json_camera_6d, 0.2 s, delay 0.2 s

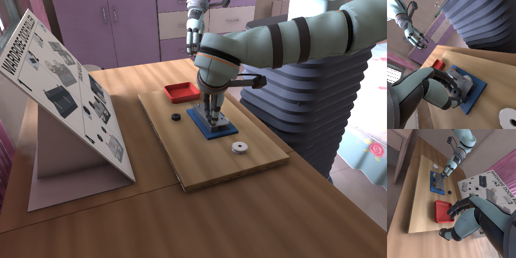R 7 -239 831, 0 83 56, -32 53 -78, 33, tips 12 16 104, 20 62 105, 6 62 105. L 44 -29 639, 1 83 55, 15 54 -83, 21, tips 13 -22 104, 20 -56 105, 5 -56 105. Base. Camera 392, 0 -83 -55
{"right": {"position": [0.007, -0.239, 0.831], "rotation": [0.946, 0.180, -0.268, -0.323, 0.529, -0.785], "gripper": 0.033, "thumb": [0.012, 0.016, 0.104], "index": [0.020, 0.062, 0.105], "middle": [0.006, 0.062, 0.105]}, "left": {"position": [0.044, -0.029, 0.639], "rotation": [0.989, -0.088, 0.121, 0.149, 0.545, -0.825], "gripper": 0.021, "thumb": [0.013, -0.022, 0.104], "index": [0.020, -0.056, 0.105], "middle": [0.005, -0.056, 0.105]}, "base": [0.000, 0.000, 0.000]}

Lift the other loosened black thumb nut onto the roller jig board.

{"right": {"position": [0.007, -0.239, 0.831], "rotation": [0.946, 0.180, -0.268, -0.323, 0.529, -0.785], "gripper": 0.033, "thumb": [0.012, 0.017, 0.104], "index": [0.020, 0.063, 0.105], "middle": [0.006, 0.062, 0.105]}, "left": {"position": [0.045, -0.028, 0.639], "rotation": [0.983, -0.108, 0.149, 0.184, 0.542, -0.820], "gripper": 0.004, "thumb": [0.013, -0.028, 0.104], "index": [0.020, -0.053, 0.105], "middle": [0.005, -0.052, 0.105]}, "base": [0.000, 0.000, 0.000]}
